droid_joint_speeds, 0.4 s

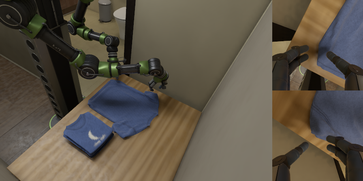R joints -34 36 63 19 -63 167, 593 191 97, -14 13 -98, -68 -74 0, 40, tips 0 -29 145, 12 28 146, -12 28 147. L joints -5 -38 138 29 -71 111, 301 173 66, 22 12 -97, 40 -92 -3, 40, tips 0 29 146, 12 -28 147, -12 -28 147. Torso joints 637. Base. Camera 823 -590 903, -29 62 -73, 85 51 9

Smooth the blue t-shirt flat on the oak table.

[-0.03, 0.07, -0.36, -0.04, 0.32, 0.03, 0.68, 0.000, 0.000, 0.000, 0.000, 0.000, 0.000, 0.000, 0.000, 0.000, -0.06, 0.05, -0.14, -0.08, 0.08, 0.18, 0.68, 0.000, 0.000, 0.000, 0.000, 0.000, 0.000, 0.000, 0.000, 0.000, 0.000, 0.000, 0.000, 0.000]
